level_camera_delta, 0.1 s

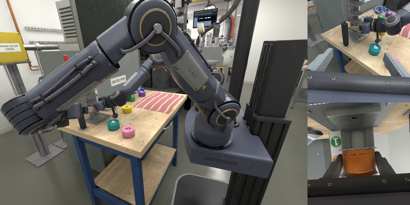R -378 343 809, -83 39 41, -44 0 -90, 66. L -304 214 474, -16 39 91, 99 0 17, 110. Base. Camera 1247, -1 37 93, 100 3 0

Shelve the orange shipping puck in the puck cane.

R498500500500500500494 L500500500
